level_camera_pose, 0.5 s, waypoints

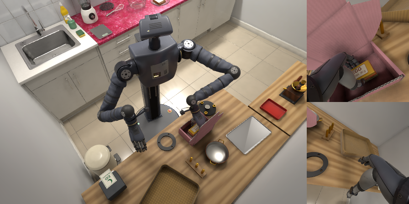R -127 1036 433, 0 100 0, 40 0 -91, 96, tips 15 -12 123, 21 106 124, 4 106 125, -13 107 122, -28 104 102. L 236 1171 572, -8 99 -7, -63 0 78, 44, tips 15 -16 124, 21 -76 125, 4 -76 125, -13 -76 121, -28 -72 109. Base. Camera 1220, -4 82 57, 100 5 0
R468759358500600500540500409096t500500500i500500500m500500500r500500500l500500500 L559793393492599493437500578044t500500500i500500500m500500500r500500500l500500500 B500500500

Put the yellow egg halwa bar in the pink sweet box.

L559793393492599493437500578056t500506500i500495500m500494500r500494500l500494500
